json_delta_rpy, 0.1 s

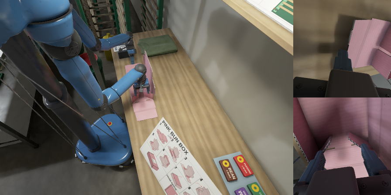R 391 -70 80, 0 0 -100, 98 -20 0, 80. L 459 297 42, -7 -40 -91, -17 -90 40, 0. Base. Camera 148 -726 970, 23 54 -81, 91 -41 -1

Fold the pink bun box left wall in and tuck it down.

{"left": {"position": {"x": -1.2, "y": -7.2, "z": 5.5}, "rotation": {"roll": -0.8, "pitch": 0.2, "yaw": 0.1}}}
